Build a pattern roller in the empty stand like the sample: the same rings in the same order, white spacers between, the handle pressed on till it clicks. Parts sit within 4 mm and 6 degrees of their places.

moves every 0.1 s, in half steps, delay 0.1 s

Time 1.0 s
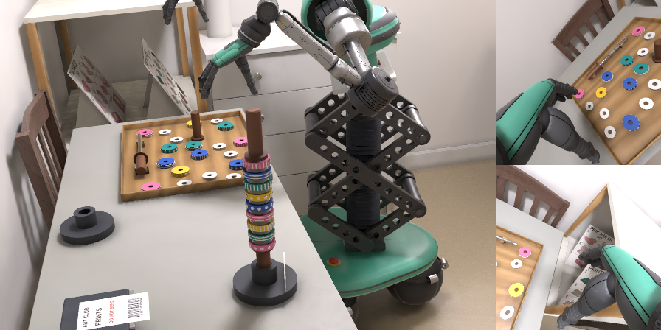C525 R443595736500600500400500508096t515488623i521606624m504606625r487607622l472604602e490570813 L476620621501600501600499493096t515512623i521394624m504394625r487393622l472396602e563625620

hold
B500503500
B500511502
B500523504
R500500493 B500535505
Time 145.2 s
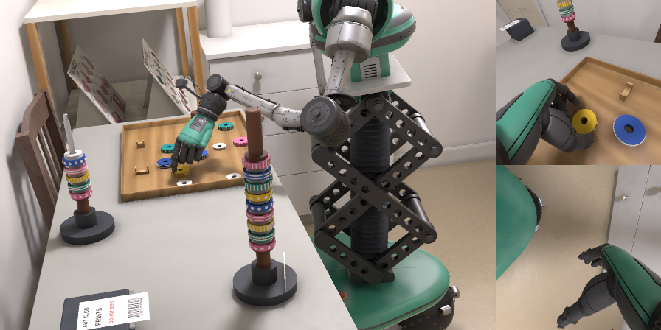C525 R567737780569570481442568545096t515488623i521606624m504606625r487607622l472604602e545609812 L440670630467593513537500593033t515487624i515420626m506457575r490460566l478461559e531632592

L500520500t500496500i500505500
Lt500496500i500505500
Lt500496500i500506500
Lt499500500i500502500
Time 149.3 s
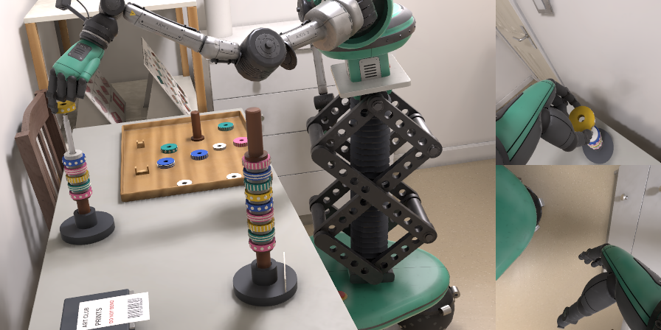C525 R567737780569570481442568545096t515488623i521606624m504606625r487607622l472604602e545609812 L392602562467594513537500593026t515482624i515427625m506455565r490458558l478459552e496590592

L501536498
L500548500e513522492
L499560502e515526492
L500572500e515530494
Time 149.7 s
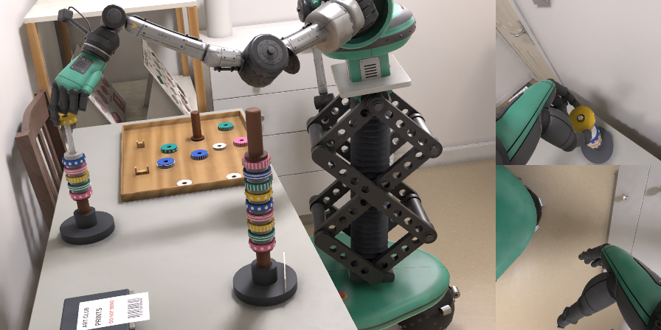C525 R567737780569570481442568545096t515488623i521606624m504606625r487607622l472604602e545609812 L392609562467593513537500593026t515482624i515427625m506455565r490458558l478459552e497594591

L500574500
L500562500
L500540500
L499520502
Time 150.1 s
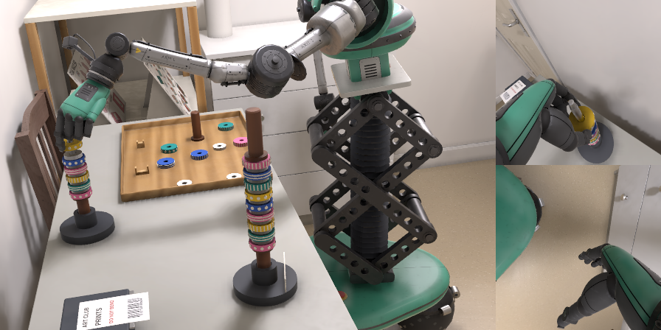C525 R567737780569570481442568545096t515488623i521606624m504606625r487607622l472604602e545609812 L392624562467594513537500593026t515482624i515427625m506455565r490458558l478459552e500600591

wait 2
L500500500
hold
Lt501492499i501507499r500500499
Lt501495500i501503500
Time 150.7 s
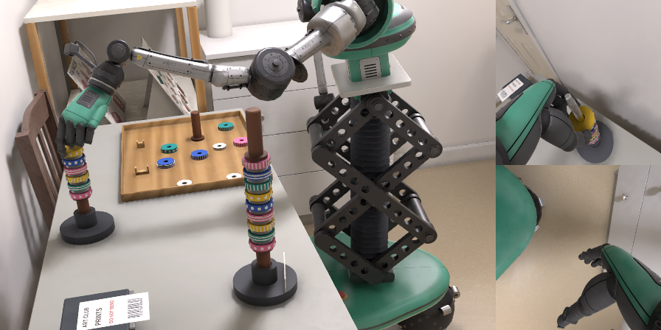C525 R567737780569570481442568545096t515488623i521606624m504606625r487607622l472604602e545609812 L392626562467593513537500593026t515482624i515427625m506455565r490458558l478459552e500601591

Lt500505502i500494502m500501502r500500501
Lt500516502i500480501m500501505r500501502l501500501
Lt500526499i500474499m500500506r500502506l500500502
Lt500525497i500475497m500500506r500500505l500501503
Lm500500505r500500503l501502506
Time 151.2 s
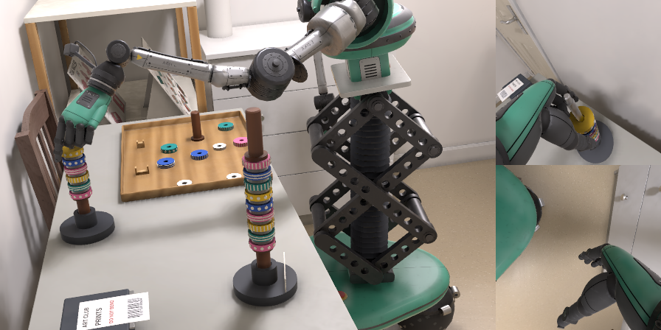C525 R567737780569570481442568545096t515488623i521606624m504606625r487607622l472604602e545609812 L392626562467593513537500593055t515500626i515404626m506456570r490459561l478459554e500601591

Lr500500502l501502505
Lr500500502l501501503
Lr500500502l500500502
Lr500500502l500500501
L503498499t500493502i500502501r500501501
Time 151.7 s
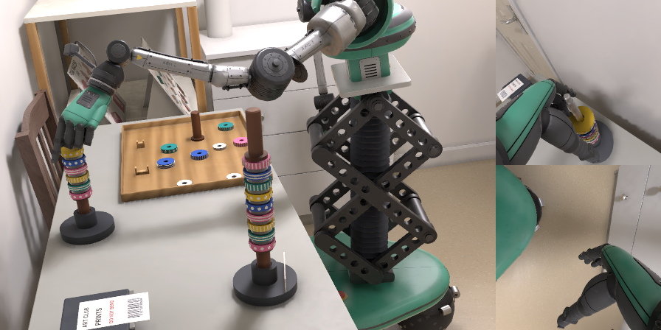C525 R567737780569570481442568545096t515488623i521606624m504606625r487607622l472604602e545609812 L392626562467593513537500593071t515512623i515396624m506456574r490459565l479461559e500601591

L521496492t500488501i500508501r500501501
L545494483t500485500i500512501
L571496481t500488497i500512497
L585498490t500491492i500511492
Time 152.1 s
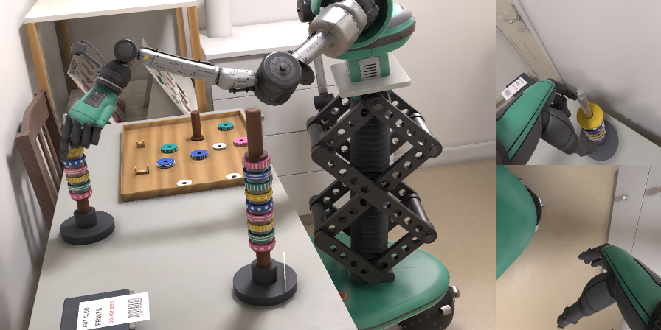C525 R567737780569570481442568545096t515488623i521606624m504606625r487607622l472604602e545609812 L398626560467593513537500593052t515498624i515407626m506456574r490460566l479461560e504603588

L581510522t500489484i500511484
L568524556501502498500t501490487i501509488e571518464
L555536583t499497500i500503498m500500499r500500499l500500499
L547540593501504498500t499500498i500500498m500500501r500499500l501500500
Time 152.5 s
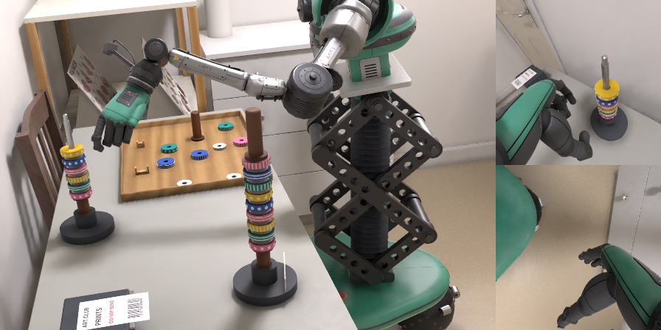C525 R567737780568570481442568545096t515488623i521606624m504606625r487607622l472604602e545609812 L413628566467593513537500593032t516485610i516421611m506456574r490460566l479461560e520608578

L546542599t499500499i500500499r500499500
L546542597t500496495i500504497m500500499r500500499l500500499
L546542599502502501500t500496498i500504499m500500497r500500497l500500497
L546544599t500501498i500500497m500501500r500501500l499500500e519524506
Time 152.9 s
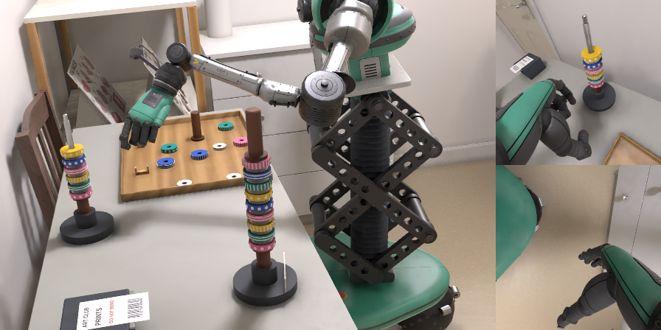C525 R567737780569570481442568545096t515488623i521606624m504606625r487607622l472604602e545609812 L423636586467593514538500592030t515484609i515422611m506456574r490459565l479461559e527613577

L546544599501504498500t500502501i500498500m500500501r500500501l500500501
L546542597t500499500i500501499m500500499r500499500l501500500
L544540598t500500499i500499500m500500501r500500501l501500501
L544540598502502501500t500497498i500503498m500500499r500500499l500500499
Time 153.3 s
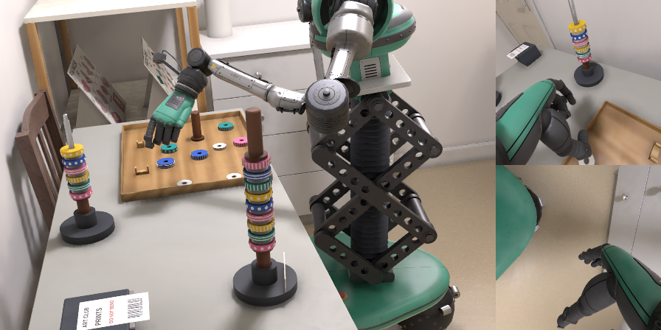C525 R567737780569570481442568545096t515488623i521606624m504606625r487607622l472604602e545609812 L433645606467593514540500592029t515484609i516423609m506456573r490459565l479461559e531618579

L544542596t500497499i500502499m500500497r500500497l500500498
L546542597500502500500m500500497r500500497e498534531
L546542597501502498500t501502499i500498499m500500502r500500502l500500502e495534534
L544542596501504498500r500500502l500500502e495536541
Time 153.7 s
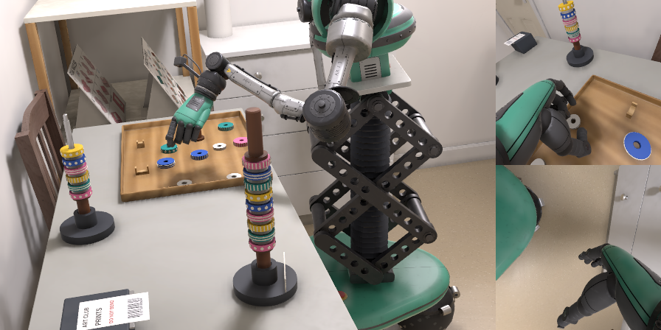C525 R567737780569570481442568545096t515488623i521606624m504606625r487607622l472604602e545609812 L442653625467593515541500591025t515481608i516425608m506456571r490460563l479461557e531626585

L544542596r500500502e496538545
L547542595500502500500t500501500i500499500r500500501l500500501
L546540597500502500500
L546540597
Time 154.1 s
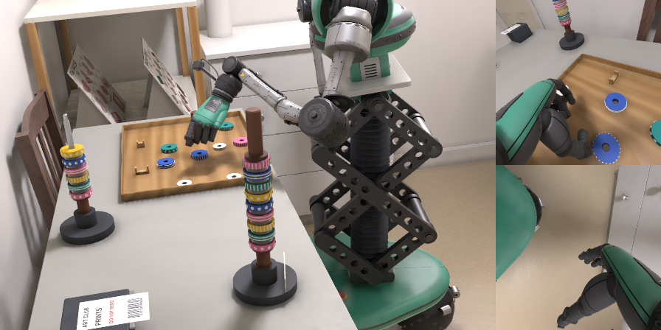C525 R567737780569570481442568545096t515488623i521606624m504606625r487607622l472604602e545609812 L451662645468593515543500590030t516484607i516422607m506456574r490460565l478461559e530633594

L544540596500502500500
L544540592e497528556
L534532576500502500500
L526524555
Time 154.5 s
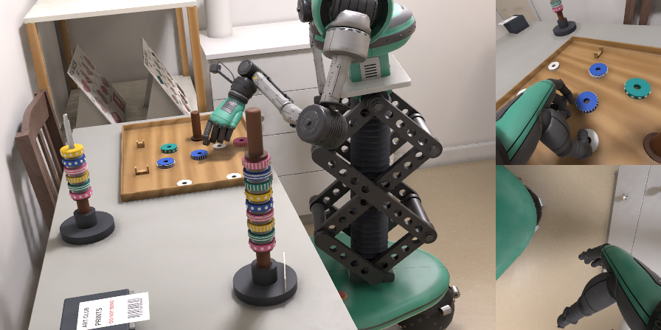C525 R567737780569570481442568545096t515488623i521606624m504606625r487607622l472604602e545609812 L460669664468593515544500590030t516484607i516422607m506456574r490460566l478461560e530641606

L515514530501502498500
hold
L500500500
hold
hold
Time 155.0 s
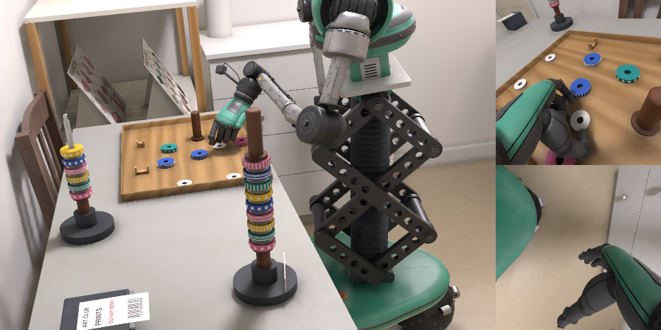C525 R567737780569570481442568545096t515488623i521606624m504606625r487607622l472604602e545609812 L463672670468593516544500590030t516484607i516422607m506456574r490460566l478461560e530643611

L500520500t500495499i500505500
L500538500
L500538500
L498522499t501497500i501505500
